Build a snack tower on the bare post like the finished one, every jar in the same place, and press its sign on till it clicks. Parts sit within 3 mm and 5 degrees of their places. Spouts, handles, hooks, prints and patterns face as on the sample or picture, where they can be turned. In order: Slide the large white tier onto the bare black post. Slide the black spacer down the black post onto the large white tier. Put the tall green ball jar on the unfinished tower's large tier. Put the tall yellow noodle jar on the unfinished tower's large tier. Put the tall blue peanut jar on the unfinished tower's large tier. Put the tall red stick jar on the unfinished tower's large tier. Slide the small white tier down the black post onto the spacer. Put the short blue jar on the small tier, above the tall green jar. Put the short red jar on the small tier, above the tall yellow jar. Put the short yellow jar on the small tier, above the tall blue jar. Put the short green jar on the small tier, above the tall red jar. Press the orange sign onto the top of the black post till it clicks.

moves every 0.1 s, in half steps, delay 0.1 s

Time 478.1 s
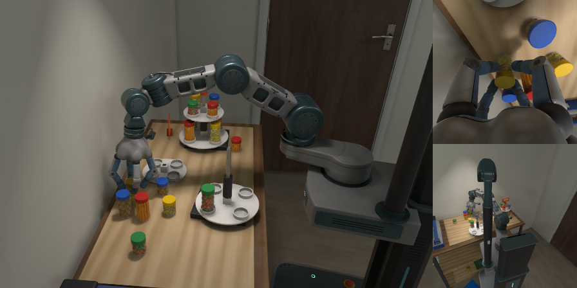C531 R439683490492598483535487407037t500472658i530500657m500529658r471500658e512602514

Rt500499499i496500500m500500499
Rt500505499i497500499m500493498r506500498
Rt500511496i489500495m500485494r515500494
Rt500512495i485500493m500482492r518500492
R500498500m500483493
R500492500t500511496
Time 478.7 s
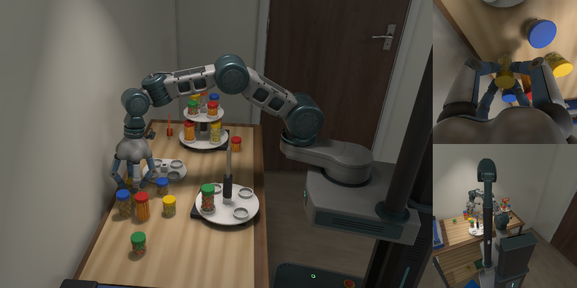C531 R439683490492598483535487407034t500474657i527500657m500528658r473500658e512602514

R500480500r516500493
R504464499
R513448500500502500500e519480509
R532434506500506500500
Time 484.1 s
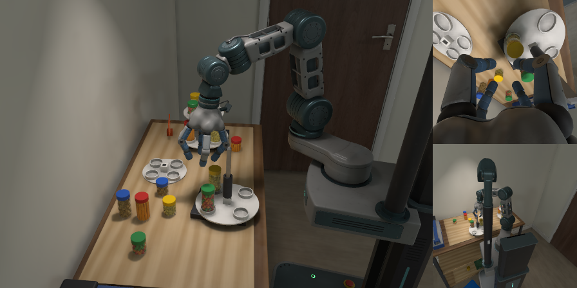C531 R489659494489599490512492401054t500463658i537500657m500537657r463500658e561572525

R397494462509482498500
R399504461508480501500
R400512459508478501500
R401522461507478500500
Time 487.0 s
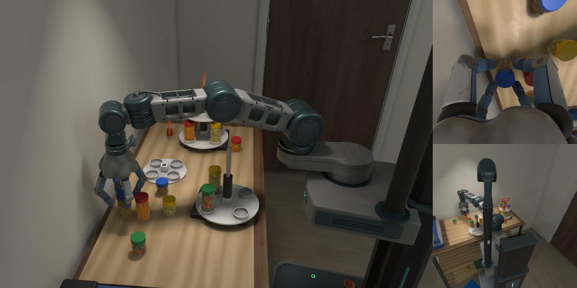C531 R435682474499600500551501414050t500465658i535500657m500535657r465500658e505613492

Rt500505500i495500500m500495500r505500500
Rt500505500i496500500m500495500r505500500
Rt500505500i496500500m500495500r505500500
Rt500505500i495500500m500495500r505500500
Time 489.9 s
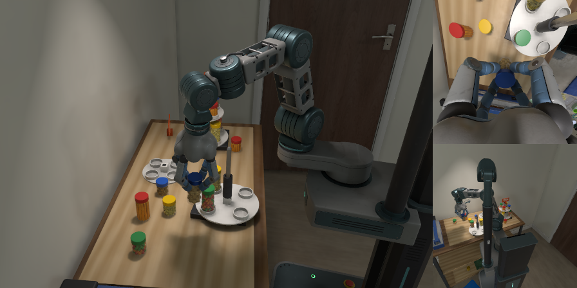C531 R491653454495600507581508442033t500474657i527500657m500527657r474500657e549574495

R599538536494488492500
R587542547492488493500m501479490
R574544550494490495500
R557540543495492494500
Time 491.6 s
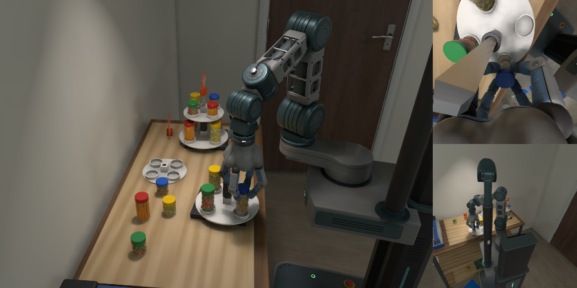C531 R521671468503600497589496454033t500474657i527500657m500527657r474500657e563570515

R500510500499500498500
R500510500499500498500
R500510500
R500500500
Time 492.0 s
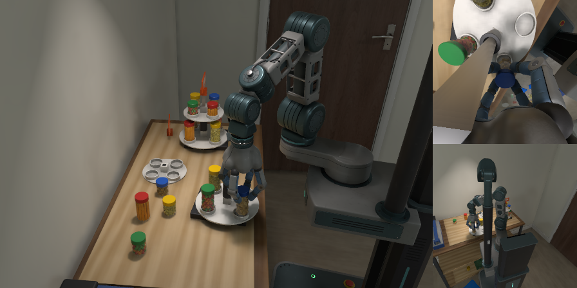C531 R521673468505600496588494454033t500474657i527500657m500527657r474500657e562570514

hold
R500500500
hold
Rt500512495m501479490
Rm501479490
Rm501479490
R500496500m501479490
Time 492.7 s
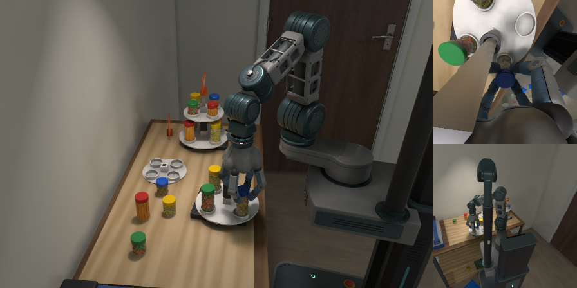C531 R521673468505600496588494454033t500474657i527500657m500527657r474500657e562570514

R500492500m501479490
R500490500m501479490
R500492500m501479490
R500494500m501479490
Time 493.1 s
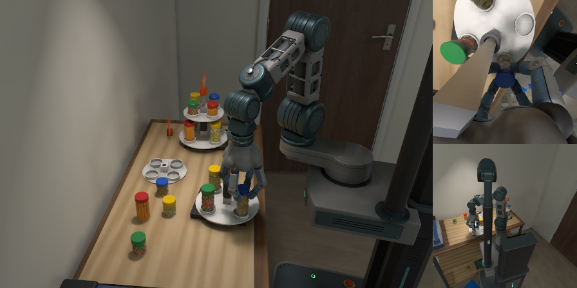C531 R521672468505600496588494454033t500474657i527500657m500527657r474500657e563570515

Rm502479490
Rm502479490
Rm502479490
Rm502479490
R500500500m502479490
R502504499496500498500m502479490
R502506499493500498500m502479490r521500490
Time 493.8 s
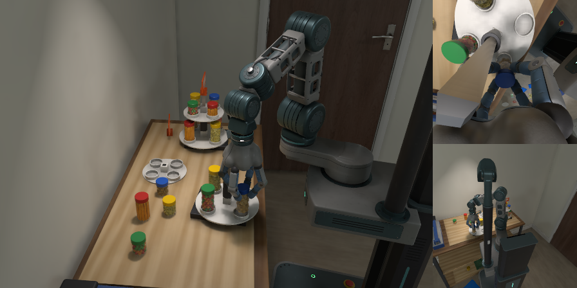C531 R521671468505600495588493454033t500474657i527500657m500527657r474500657e563570515

R500508500m502479490
R500510500496500498500m502479490
R500512500499500498500m502479490
R500512500m502479490
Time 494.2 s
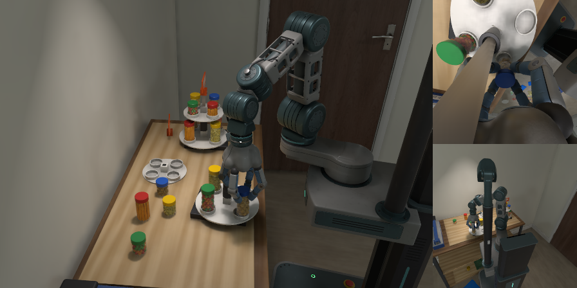C531 R522673468507599492588490454033t500474657i527500657m500527657r474500657e562570515

R500500500m502479490
Rm502479491
R500500500m502479490
Rm502479490
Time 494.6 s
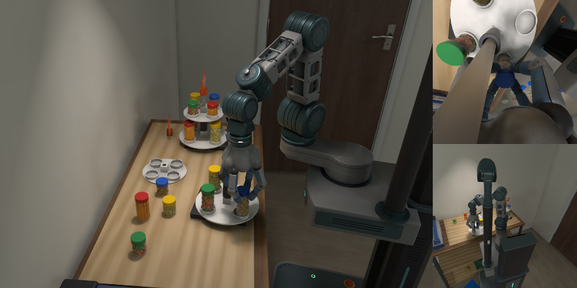C531 R521673468507599492588490454033t500474657i527500657m500527657r474500657e562570515

Rm502479490
Rm502479490
R500498500m502479490
R500496500m502479490
R500492500501500502500m502479490
R500488500502500503500m502479490
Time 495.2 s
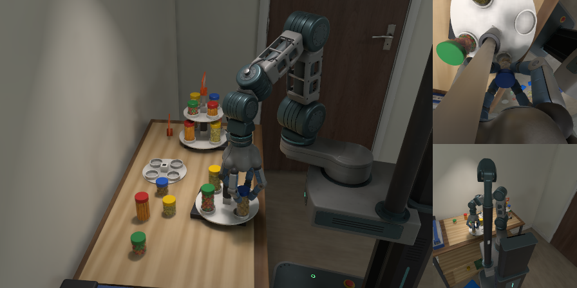C531 R522673468507599492588491454033t500474657i527500657m500527657r474500657e562570515

R500488500505500504500m502479490
R500492500508500507500t500512496m502479490
R499496498509500508500m502479490
R500500500508500507500m502479490
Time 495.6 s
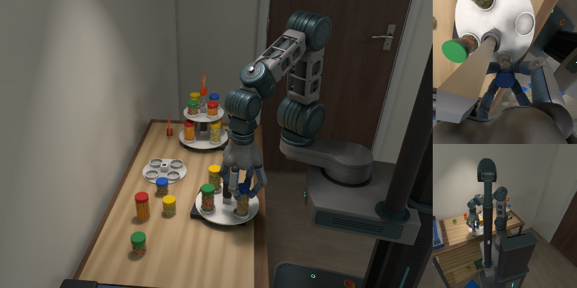C531 R521671468503600496588495454033t500474657i527500657m500527657r474500657e564570515

R498506501505500504500m502479490
R498510501504500502500m502479490
R500512500m502479490
R500512500m502479490
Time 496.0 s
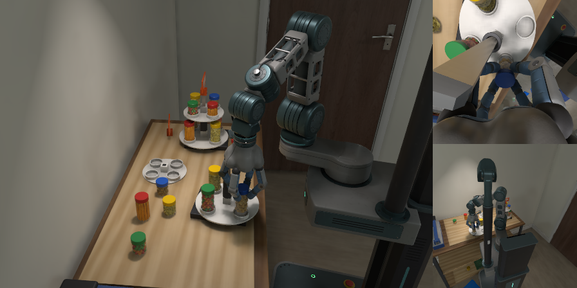C531 R521672468500600500589500454033t500474657i527500657m500527657r474500657e564570514

R500510500i480500491m502479490
R500510500m502479490
R500510500m502479490
R500510500m503479490
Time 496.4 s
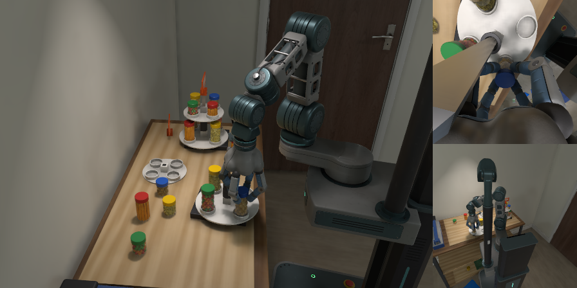C531 R521674468500600500589500454033t500474657i527500657m500527657r474500657e563570513

R500508500m503479490
R500506500m503479490
Rm503479490
Rm503479490
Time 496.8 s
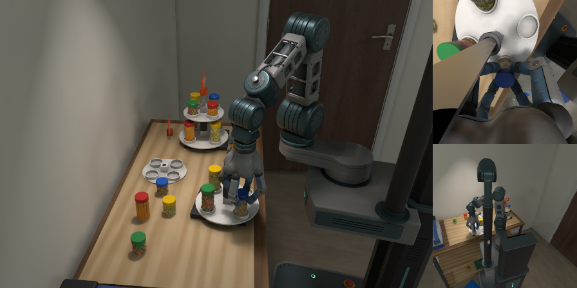C531 R521676468500600500589500454033t500474657i527500657m500527657r474500657e562570512

Rm503479490
Rt500508497i486500495m502486494r514500494
R500500500t500502499i497500499m500497499r503500499
R500498500t500498500i501500500m500502500r498500500
Rt500496500i503500500m500503500r496500500
R500496500t500493500i507500500m500506500r493500500
R500490500t500491500i510500500m500509500r491500500
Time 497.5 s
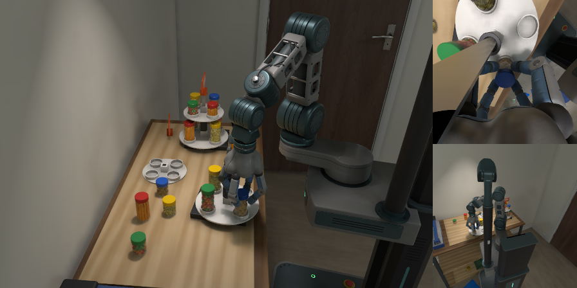C531 R521675468500600500589500454040t500471657i530500657m500530657r471500657e562570512

R500480500t500494500i506500500m500506500r494500500
R500462500i502500500
R498450497500502500500
R489448488500506500500
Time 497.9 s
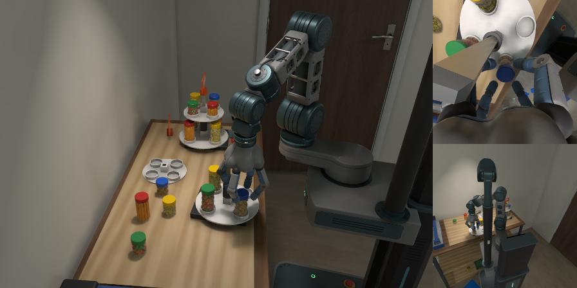C531 R521669468500600500589500453053t500463657i537500657m500536657r464500657e564570514

R475452476502510499500
R454456462504518499500
R435464456504524499500
R420476459504526499500
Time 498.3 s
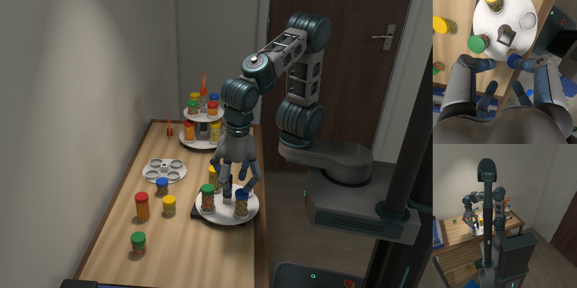C531 R514659462500600502583501445053t500463657i536500657m500536657r464500657e562570512

R411488474503524500500
R401498491501522502500
R396506507500522500500
R390512519498522501500
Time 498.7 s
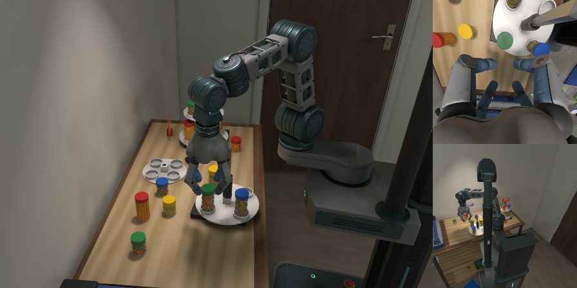C531 R495657458501600503572501431053t500463657i536500657m500536657r464500657e550573500

R389516528498520504500
R391524531498520504500
R392530532498520504500
R395538533497518502500
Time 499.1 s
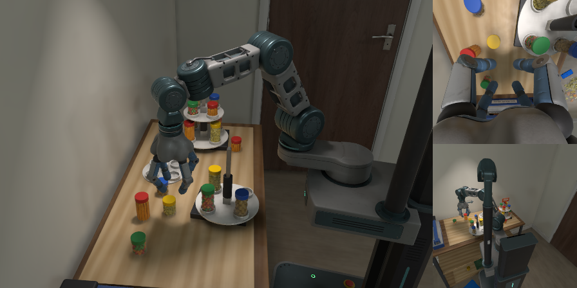C531 R472661464502600502561501421053t500463657i536500657m500536657r464500657e535579495

R405540533497516502500
R420540529498512504500
R438534521498510504500
R462526513
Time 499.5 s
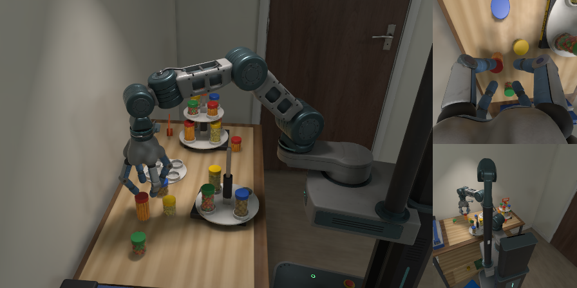C531 R453669470501600500552500415053t500463657i536500657m500536657r464500657e520590493

R480518507
R491508502500502503500
hold
hold
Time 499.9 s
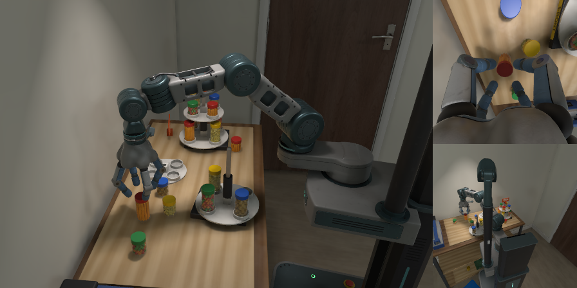C531 R449672471500600500550500413053t500463657i536500657m500536657r464500657e516594493

hold
R503512500500498500500
R503526500
R501536502
R500540500
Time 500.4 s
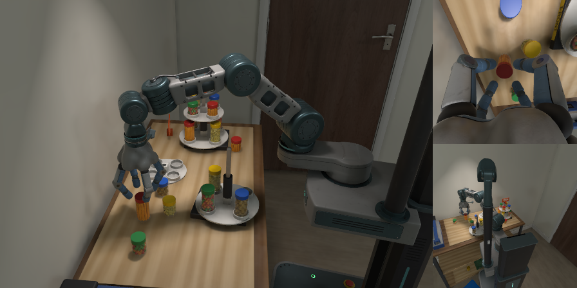C531 R449675471500600500550500414053t500463657i536500657m500536657r464500657e516594493

R500534500
R500524500
hold
hold
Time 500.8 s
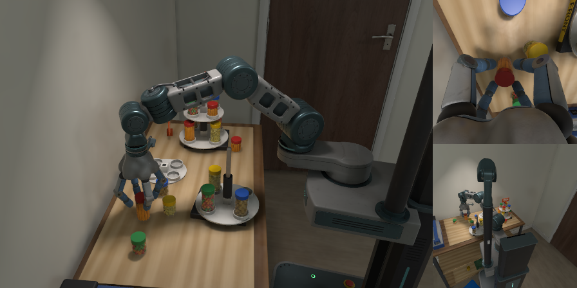C531 R449682471500600500550500414053t500463657i536500657m500536657r464500657e515596493

hold
Rt500505500i496500500m500495500r505500500
hold
Rt500505500i496500500r505500500
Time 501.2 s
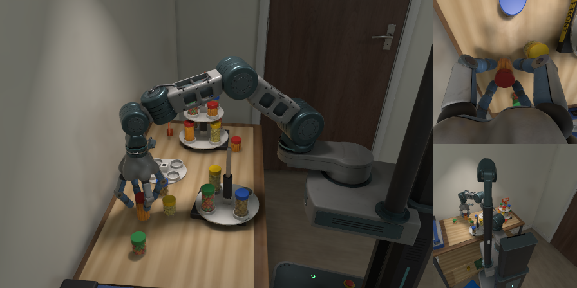C531 R449682471500600500550500414049t500466657i535500657m500534657r466500657e515596493

Rt500505500i496500500m500495500r505500500
Rt500505500i496500500m500496500r505500500
Rt500505500i496500500m500496500r505500500
Rt500505500i496500500m500495500r505500500
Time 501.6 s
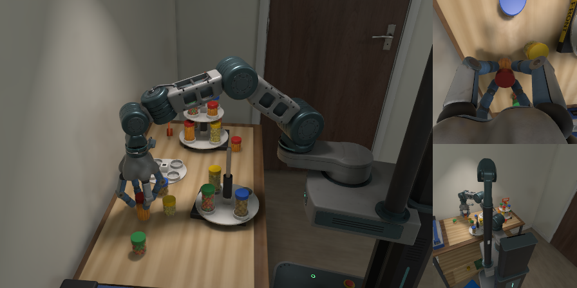C531 R449682471500600500550500414038t500472658i530500657m500529657r471500658e515596493

Rt500499500i496500500m500501500r500500499
Rt500503499i496500499m500496499r505500498
R500502500t500509496i488500495m500487494r513500494
Rt500512495i486500493m500484493r517500493
hold
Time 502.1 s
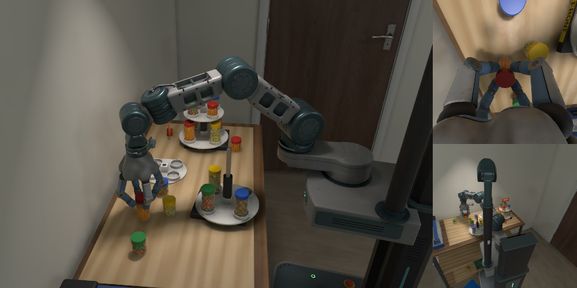C531 R449682471500600500550500414035t500473658i528500657m500528657r473500657e515596493

R500496500t500510496
R501486502
R501470502
R505454504
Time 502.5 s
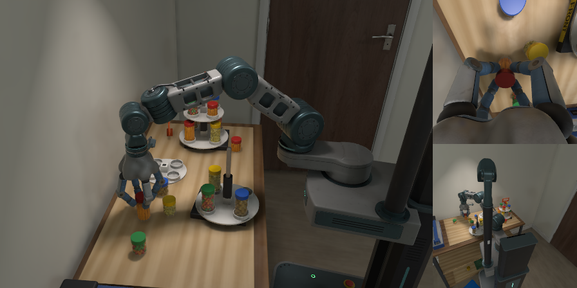C531 R449681471500600500550500414034t500474657i527500657m500528657r473500657e515596493

R513438510498502501500
R525422524500504503500
R543418538499506506500i486500494m500484493r516500493
R557422547499508506500t500512495i484500493m500482492r518500492
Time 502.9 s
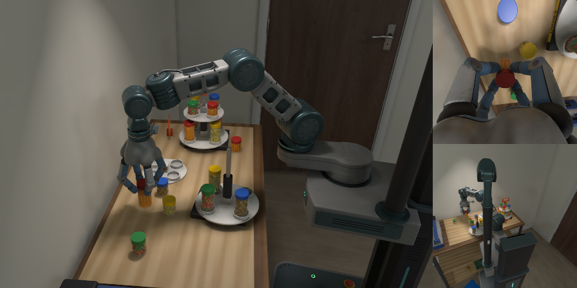C531 R452669474499600499549500413034t500474657i527500657m500528657r473500657e520590496

R568432554498510504500t500513494i481500492m500480491r520500491
R574442557497512502500i480500491m500479490r521500490
R580452558496512501500
R587458557496512498500
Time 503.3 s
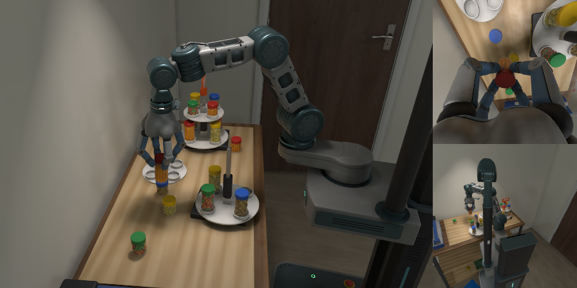C531 R465654484494600498543501410034t500474657i527500657m500527657r474500657e537577506

R590468555498512497500
R594474553496512495500
R596482553497512492500
R598486552497512492500
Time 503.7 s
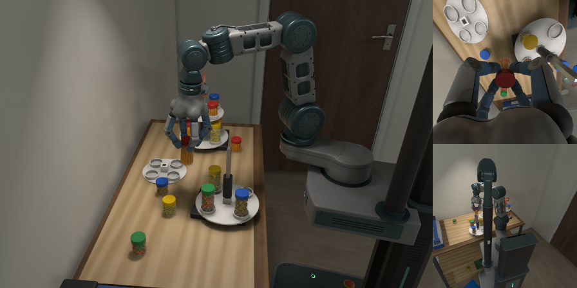C531 R484647496494600496535498406034t500474657i527500657m500527657r474500657e557571517

R599494543497512492500e588496545
R601502535498512494500
R594514523498514494500
R581524505499514496500
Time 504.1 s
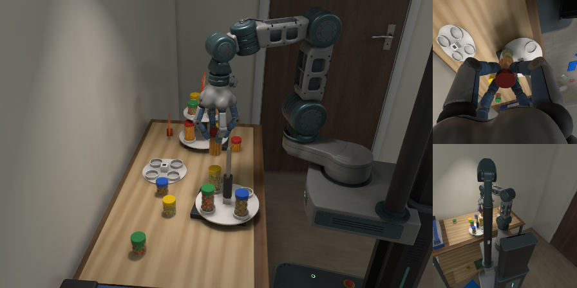C531 R505645505497600494526495404034t500474657i527500657m500527657r474500657e576570526

R568538484501514494500
R559552469504516495500
R550564456506516495500
R538568450508516497500
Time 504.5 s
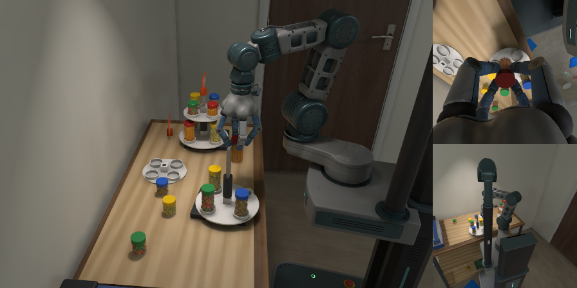C531 R520653503499600495515495401034t500474657i527500657m500527657r474500657e587572530

R525562457506512498500e467494502
R516552468502508499500e462490503
R510538483500504500500e470492497
R504526489500502500500e479494495
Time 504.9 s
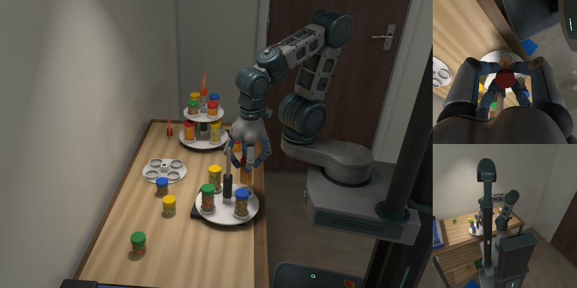C531 R526666494500600500506500400034t500474657i527500657m500527657r474500657e582571530

R501516494
Rt500512495i483500492m499481491r519500491
Rt500509497i487500495m499485494r515500494
R500500500m499485494
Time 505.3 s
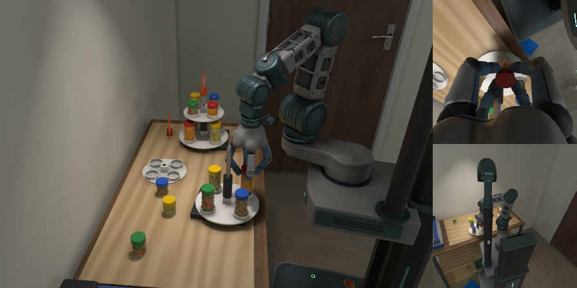C531 R527670493500600500505500400034t500474657i527500657m500527657r474500657e579571529

Rm499485494
R500502500m499485494
R500504500
R498508501
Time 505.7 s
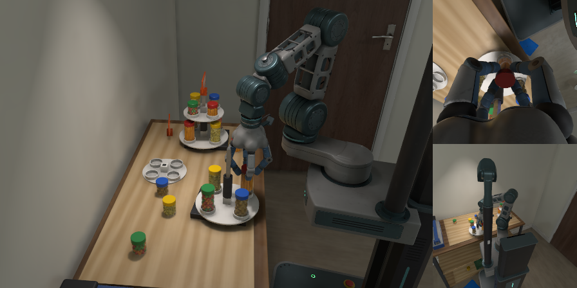C531 R527671493500600500505500400034t500474657i527500657m500528657r474500657e579571529

R498510501
R499510498e491498504
R499510498e489498506
R501510502e492498503
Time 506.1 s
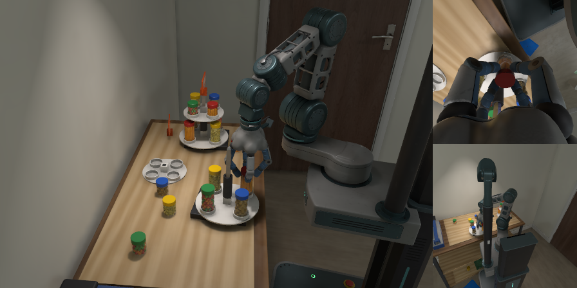C531 R526673493500600500505500400034t500474657i527500657m500528657r474500657e577570529

R500510500498500501500e494498499
R499510498e494498499
R500510500e492498499
R500506500
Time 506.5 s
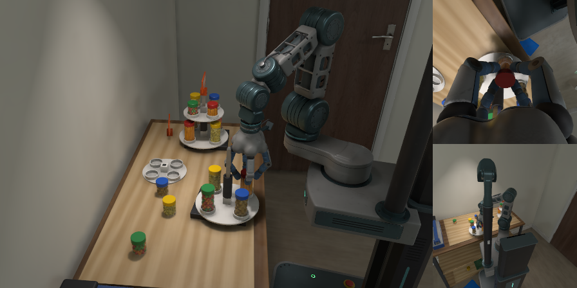C531 R526675493500600499505499400034t500474657i527500657m500528657r474500657e575570529

hold
Rt500510496i485500494m499484493r516500493
Rt500509496i486500494m499485493r515500494
Rm499485493
Rt500505498i493500497m499492497r508500497
R500500500t500500501i500500501m500500501r501500500
Rt500498500i502500500m500502500r498500500
R500500500t500496500i504500500m500504500r496500500
R500496500t500489499i510500499m500510499r490500499
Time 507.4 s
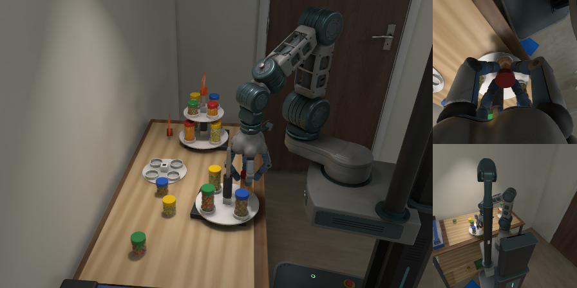C531 R526675493500600499505499400037t500473658i529500657m500529658r472500658e575570529

R500488500t500489500i510500500m500510500r490500500
R500472500t500493500i506500500m500506500r493500500
R498456501
R497448510
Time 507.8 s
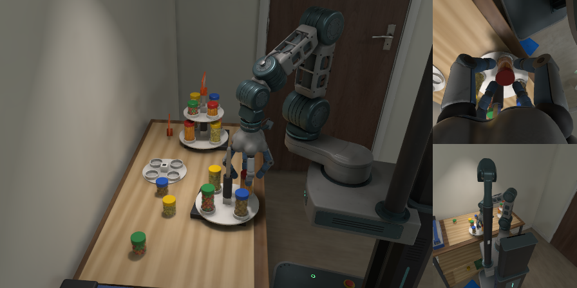C531 R526673493500600499505499400057t500462657i538500657m500538657r463500657e576570530

R492450523
R485460543499500498500e517500520
R472472566498500497500
R459488583496502498500
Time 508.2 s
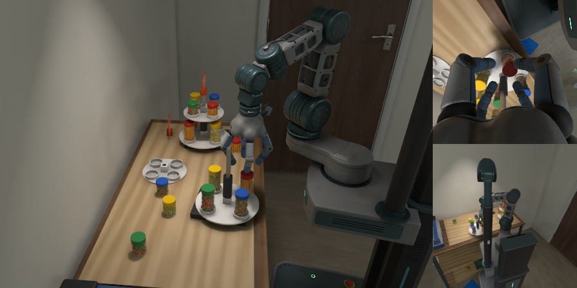C531 R524662498500600499505499400057t500462657i538500657m500538657r462500657e581570534

R443502587497504500500
R429516582499506498500
R419524575502508499500
R409530565504508499500
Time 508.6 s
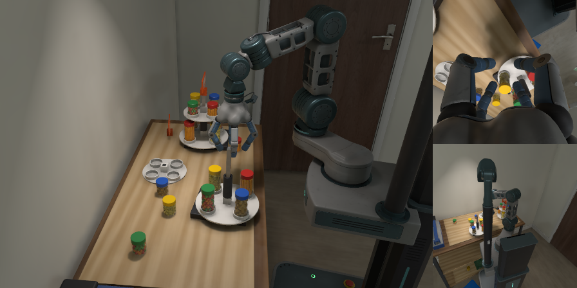C531 R513662515502600496502496400057t500462657i538500657m500538657r462500657e577570534

R404536556506508501500
R402540550505508504500
R403544547504506505500
R406548545504504505500
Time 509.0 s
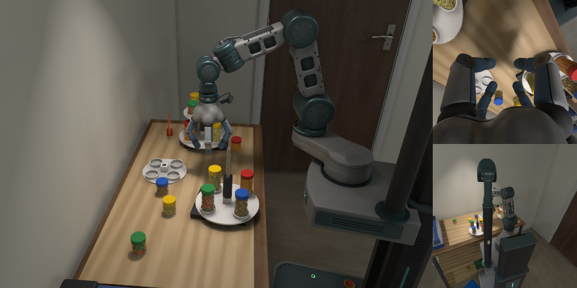C531 R494669528502600498497498400057t500462657i538500657m500538657r462500657e558574534

R407550542
R415548536502502503500
R429546528
R449538518502502503500
